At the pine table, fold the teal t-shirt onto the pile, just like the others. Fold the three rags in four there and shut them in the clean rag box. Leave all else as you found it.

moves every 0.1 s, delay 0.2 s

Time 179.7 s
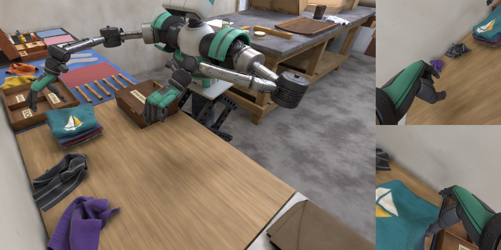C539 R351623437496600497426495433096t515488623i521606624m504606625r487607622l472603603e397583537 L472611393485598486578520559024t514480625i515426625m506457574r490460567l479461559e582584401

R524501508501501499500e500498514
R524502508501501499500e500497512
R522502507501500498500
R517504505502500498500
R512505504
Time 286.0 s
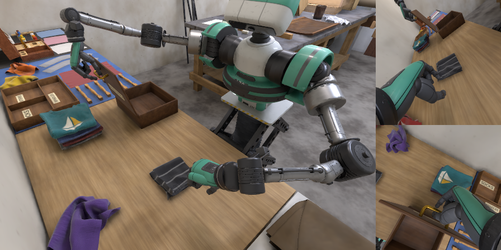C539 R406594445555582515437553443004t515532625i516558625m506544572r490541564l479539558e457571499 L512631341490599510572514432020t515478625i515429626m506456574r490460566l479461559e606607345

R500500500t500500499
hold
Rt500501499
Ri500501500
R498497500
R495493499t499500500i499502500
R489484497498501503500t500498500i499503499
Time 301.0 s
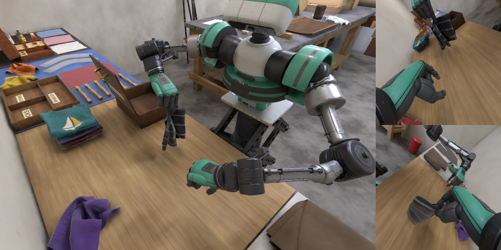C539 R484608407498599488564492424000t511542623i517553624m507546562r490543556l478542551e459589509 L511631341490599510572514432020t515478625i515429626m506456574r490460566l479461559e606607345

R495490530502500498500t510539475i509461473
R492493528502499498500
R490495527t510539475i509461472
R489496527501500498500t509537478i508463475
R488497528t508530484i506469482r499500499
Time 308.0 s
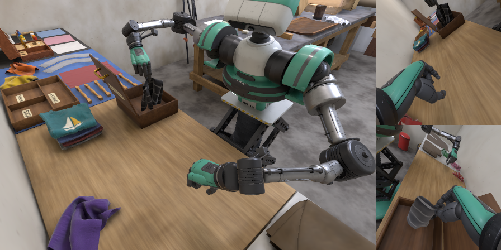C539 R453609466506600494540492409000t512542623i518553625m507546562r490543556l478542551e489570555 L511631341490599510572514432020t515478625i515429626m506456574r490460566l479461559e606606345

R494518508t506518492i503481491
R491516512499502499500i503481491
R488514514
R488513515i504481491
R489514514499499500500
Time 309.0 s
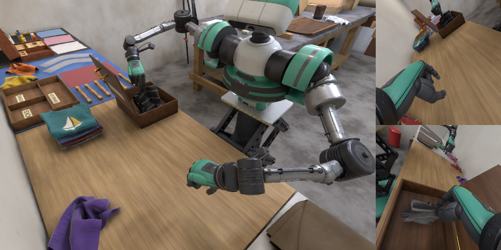C539 R443627477508599491532488406000t511542623i517553625m507546562r490543556l478542551e492569557 L511631341490599510572514432020t515478625i515429626m506456574r490460566l479461559e606607345

R498505504
R499501501500499500500
hold
R500499500
hold
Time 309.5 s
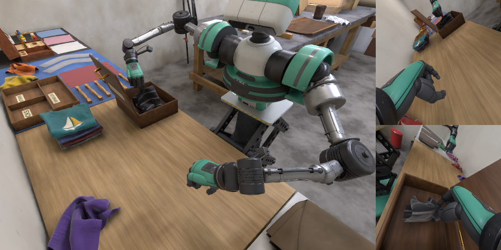C539 R441631480509599490533487407000t511542623i517553625m507546562r490543556l478542551e491569556 L511631341490599510572514432020t515478625i515429626m506456574r490460566l479461559e606607345

hold
R499502503500499501500
R496506506500497501500
R494510510500495501500
R492513512500494501500
R492514512501494502500
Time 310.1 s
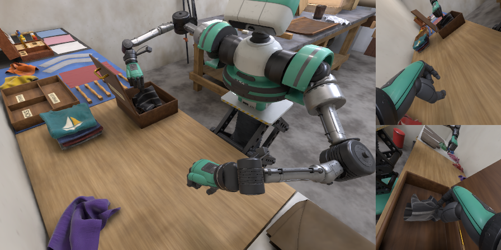C539 R440632482509599490536488408000t511542623i517553625m507546562r490543556l478542551e490570556 L511631341490599510572514432020t515478625i515429626m506456574r490460566l479461559e606606345

R493515511501494502500
R494516509501493502500
R494517508502493502500
R495518508502494503500
R496518507502494503500
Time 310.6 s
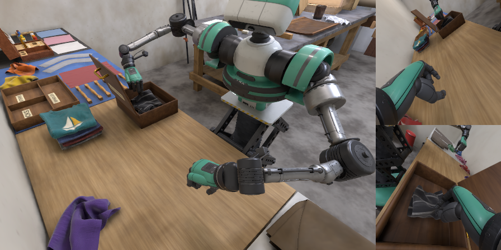C539 R436641487507600493547490413000t511542623i517553625m507546562r490543556l478542551e486572554 L511631341490599510572514432020t515478625i515429626m506456574r490460566l479461559e606607345

R497515506502495502500t507519492
R498511503501497501500
hold
R500501501
hold
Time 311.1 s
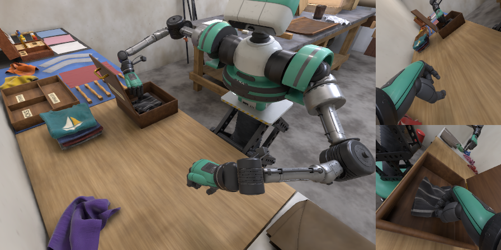C539 R434649490503600496555494416000t511542623i517553625m507546562r490543556l478542551e483575552 L511631341490599510572514432020t515478625i515429626m506456574r490460566l479461559e606607345

R501500500501499500500
hold
R500500500500500500500
hold
hold
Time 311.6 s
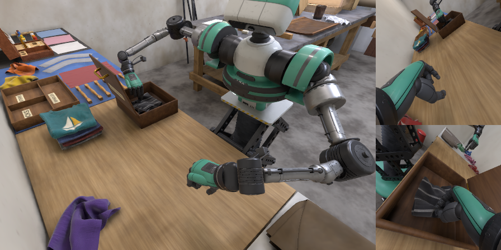C539 R434649490503600496555495417000t511542623i517553625m507546562r490543556l478542551e483575552 L511631341490599510572514432020t515478625i515429626m506456574r490460566l479461559e606607345

Rm500499501
R500500500t506514495i503486494m500500502r500499502l500499501
Rt505502499i501497498m500499506r500498506l501498505
R500501500t505494501i499505500m500499507r500499506l501498508
Ri497505501m500498508r500499504
R500501500t504490501i497509501m500500506r500500502l500499504
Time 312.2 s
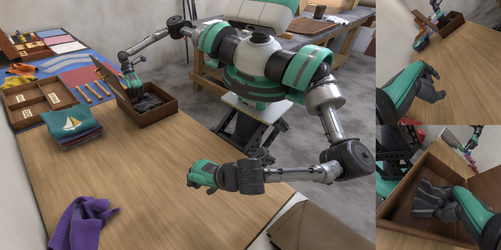C539 R434649490503600496555495417000t511541623i518553625m507545567r490541560l479540554e483575552 L511631341490599510572514432020t515478625i515429626m506456574r490460566l479461559e606607345

R499500501t501494501i499506501m500499503r500500502
Ri500503500m500500502r500500502
Rt499498500i500502500r500500502
R500500500t499498500i499502500
R500499500i499502500r500499501
R499496501t500497500i500503500r500499501
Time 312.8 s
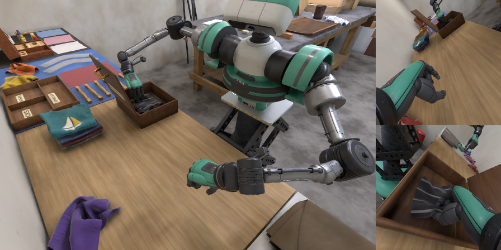C539 R434649490503600496555495417006t516531625i516562626m507543574r490541564l478539559e483575552 L511631341490599510572514432020t515478625i515429626m506456574r490460566l479461559e606607345

R499490502t500498500i500502500
R499480502t500497500i500503500
R499471501
R501469498501501501500t500498500i500503500
R503471495502502501500
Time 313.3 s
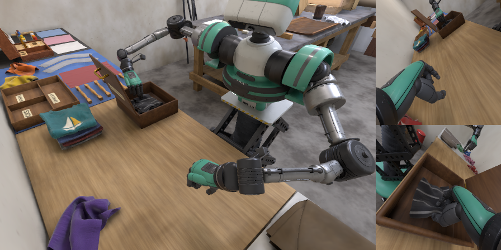C539 R433645491503600496555495417012t515528624i515565626m507543575r490540566l479539559e484574552 L511631341490599510572514432020t515478625i515429626m506456574r490460566l479461559e606607345

R504473493502503501500t500498500i500502500
R505474490501503501500i500502500
R507475488501502501500t500498500
R509476487502502501500t500498500
R509478487502503500500
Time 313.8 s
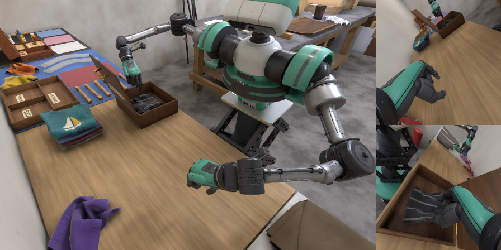C539 R435630488501600498552498415016t515525624i515569626m507543575r490540566l479539559e487571554 L511631341490599510572514432020t515478625i515429626m506456574r490460566l479461559e606607345

R510480487501503500500i500501500
R511481487500503500500
R512482486500503500500t501499500i500502500
R513484485500504500500
R514485483500504500500t500499500
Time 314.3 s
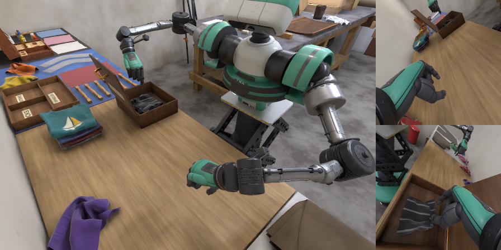C539 R440618482500600500548500412018t515523624i515570626m507543575r490540566l479539559e489570555 L511631341490599510572514432020t515478625i515429626m506456574r490460566l479461559e606607345

R515485482500504500500
R516486481500504500500t500499500e500503500
R516488480499504500500
R517489479499504500500
R515491482500503500500
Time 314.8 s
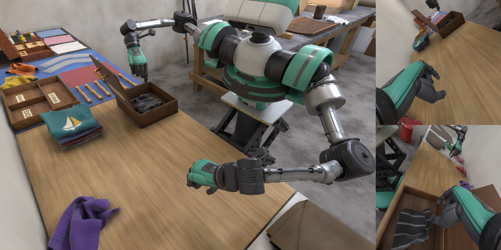C539 R448610473500600501541501409020t515522624i515572626m507543575r490540566l479539559e490569556 L511631341490599510572514432020t515478625i515429626m506456574r490460566l479461559e606607345

R511495487500502500500
R506498494
hold
hold
hold
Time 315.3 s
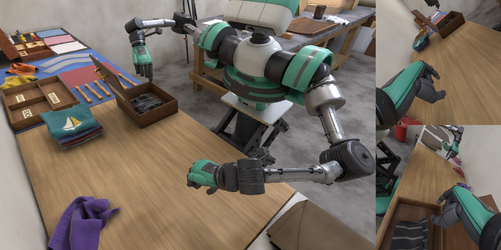C539 R455606465500600500537500407021t515522624i515572626m507543575r490540566l479539559e489570555 L511631341490599510572514432020t515478625i515429626m506456574r490460566l479461559e606607345

R506498492500502500500 L499497499499497500500t501499500i500501500
R513497483499505501500 L497494499498494501500
R519497473499509501500 L495490498497490502500
R523497466499511501500 L494489497496487502500t500501500i500499500
R524497463498512502500 L493488497496485502500t500501500
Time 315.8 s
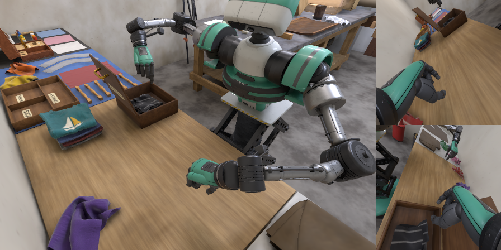C539 R456605463500600500535500406021t515522624i515572626m507543575r490540566l479539559e489570555 L511630341490599509574514434020t515478625i515429626m506456574r490460566l479461559e607606345

R521497463498512502500 L492489498496485502500
R517498463498512502500 L491489498495485502500
R514499464498512502500 L491490497495485502500
R511499466497512502500 L490492497495486503500
R509499469497512502500 L490493497496486503500
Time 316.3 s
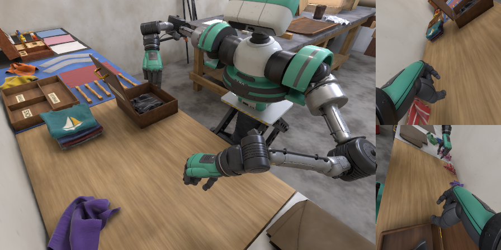C539 R469604443497600497513497401021t515522624i515572626m507543575r490540566l479539559e480574549 L507624339486599497589512455021t515478625i516428626m506456574r490460566l479461559e611604344

R506500472497512502500e480511476 L490494497497486503500
R502500473496511502500e483509477 L491496496499486504500
R499501473494510501500 L490497496501487505500
R496504472493510501500 L490498495503488505500
R492505470493509502500 L489497496503489506500
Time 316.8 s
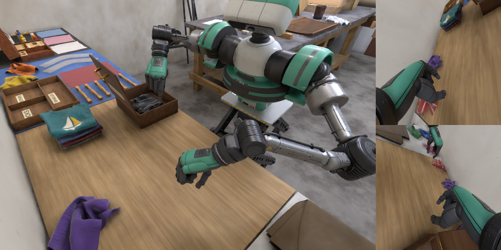C539 R473603426493599493493492401021t515522624i515572626m507543575r490540566l479539559e469581535 L501620336483598487597514479021t515478625i516428626m506456574r490460566l479461559e611603344

R489506468493509502500 L488498496503488506500
R486506467492509501500 L488498496503488506500
R483507466492509501500 L488498495503488506500
R480509465493509502500 L488498495503488507500
R477511464493509502500 L487498496503488507500
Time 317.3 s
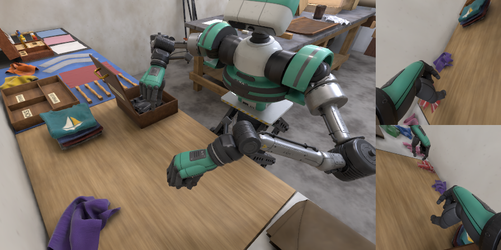C539 R470606409490598481476480405021t515522624i515572626m507543575r490540566l479539559e462589522 L495619334476596488597525502021t515478625i516428626m506456574r490460566l479461559e610605345

R473511463492509501500 L486498496503488506500
R470512463492510501500 L486499495503488506500
R467513464493510502500e498513472 L486499495503488506500
R466513465493509502500e499511474 L487499496503489506500
R470511472494507502500 L489499497502491505500e491505502
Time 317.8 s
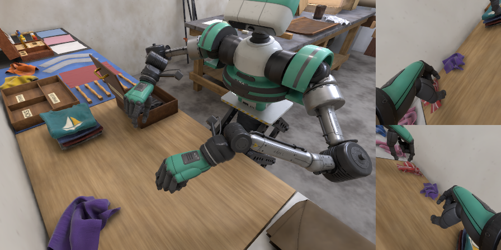C539 R457611389486595471461467414021t515522624i515572626m507543575r490540566l479539559e460597506 L488619331467594487590535525021t515478625i516428626m506456574r490460566l479461559e605609346

R477509481495505501500 L492499498501493504500e494503502
R487505491497503501500 L495499499
R495501497
L501500500500500500500
hold
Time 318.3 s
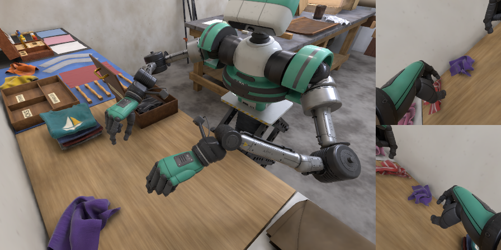C539 R444616375481591464452460422021t515522624i515572626m507543575r490540566l479539559e460601496 L482618329462591484583541539021t515478625i516428626m506456574r490460566l479461559e601612348

hold
hold
B502503500
L500499501 B509511499
L500500499 B518521498
B524527497
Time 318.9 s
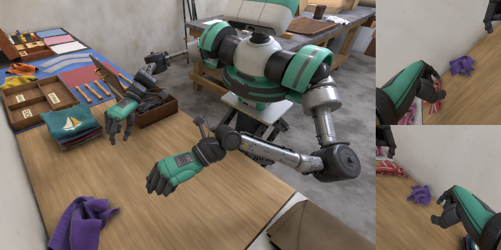C539 R444616375480591464452459422021t515522624i515572626m507543575r490540566l479539559e460602496 L482618329462591484583541539021t515478625i516428626m506456574r490460566l479461559e601612347

B524528497
B519522498
R500498504 B510511499
hold
hold
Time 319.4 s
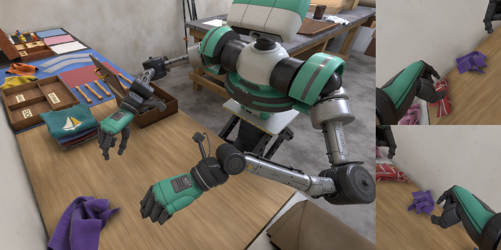C539 R444617358480592465451460422021t515522624i515572626m507543575r490540566l479539559e461602480 L482619311462591485583541538021t515478625i516428626m506456574r490460566l479461559e601612331

hold
hold
hold
hold
hold
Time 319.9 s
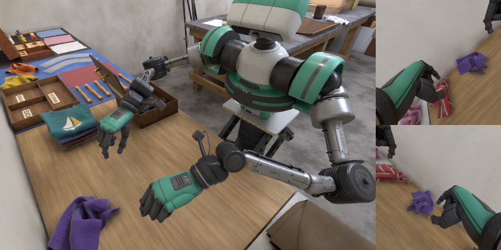C539 R444616360480591464451459423021t515522624i515572626m507543575r490540566l479539559e461601480 L481618313462591485583541538021t515478625i516428626m506456574r490460566l479461559e600612330

hold
hold
hold
R500499502 L498500502498503498500t500499500i500501500
R499498505 L495500505496506497500
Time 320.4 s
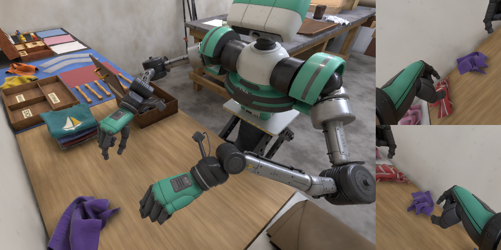C539 R444616359480591464451459423021t515522624i515572626m507543575r490540566l479539559e461602480 L481618312462591485583541538021t515478625i516428626m506456574r490460566l479461559e600612330

R498498509 L491501509493509495500
R498498511 L489503512492511493500
R499498511 L487504513491512492500
R499498511 L486505514491512492500t500501500i500499500
R499498511 L485507513491512492500
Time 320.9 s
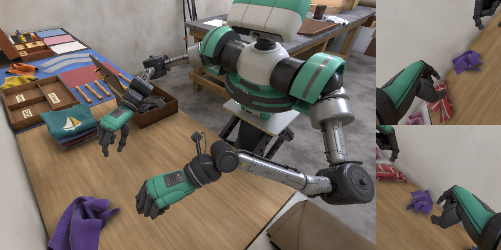C539 R443615362480591464451459423021t515522624i515572626m507543575r490540566l479539559e461601483 L478619315467593481590537524020t515477625i516429626m506456574r490460566l479461559e596610329

R499499512 L485509514491513492500
R500499512 L485510515490513492500
R501499512 L484510515490512492500i499500500
R501499512 L483510515491512493500
R501500512 L483511515492513493500
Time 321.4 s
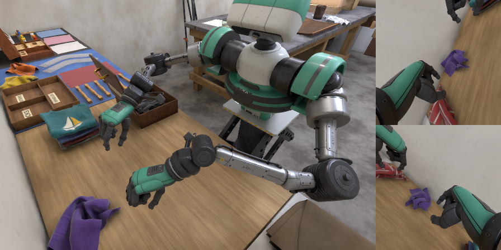C539 R442615368480591464451459423021t515522624i515572626m507543575r490540566l479539559e461600489 L470624322476593472597524497021t515478625i516428626m506456574r490460566l479461559e586607330

R501500512501500499500 L483512516492514494500
R502500512502500498500 L482514516493515495500
R503500512502500498500 L481517516494515497500
R503500512502499497500 L480519516495516498500
R504501513502499497500 L480522517496517498500
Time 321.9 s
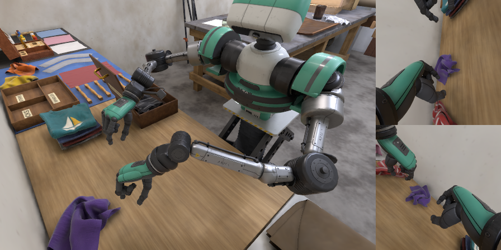C539 R442615375481592465451461422021t515522624i515572626m507543575r490540566l479539559e462598495 L461630330480591464595509470021t515478625i515428626m506456574r490460566l479461559e574605334

R504502513503500497500 L479523517496516498500
R504502510 L483520514496513498500
R503501507501500498500 L487514510497509499500
R501500504501500499500 L493507505499505500500
hold
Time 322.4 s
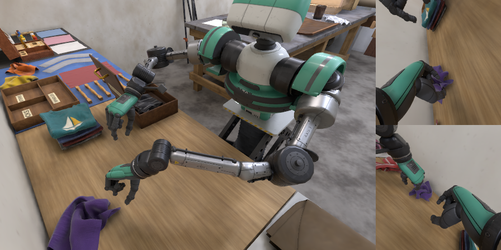C539 R444616381485594469450466421021t515522624i515572626m507543575r490540566l479539559e463596501 L450642338475589463583501444021t515478625i515428626m506456574r490460566l479461559e564606340

L501500500
hold
L501501500t500499500i500502500
L500504499500501500500
L500508498500503500500
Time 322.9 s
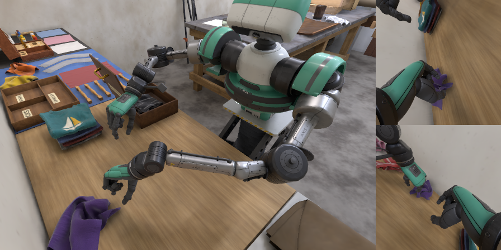C539 R445616382486594470449467420021t515522624i515572626m507543575r490540566l479539559e463596501 L448644339473589463581500441021t515478625i515428626m506456574r490460566l479461559e562606342

L500513497500505500500t500498500
L499517496500505500500t500499500i500502500
L496518495500504500500t500499500i500501500
L494517495500503500500
L494513495
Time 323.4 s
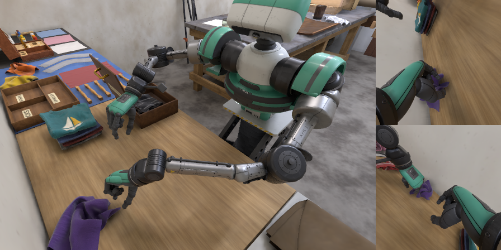C539 R445616382486594470449467420021t515522624i515572626m507543575r490540566l479539559e463596501 L448649338471589465577500436018t515476625i515430626m506456574r490460566l479461559e562608343

L496509496
L498504497
hold
hold
hold
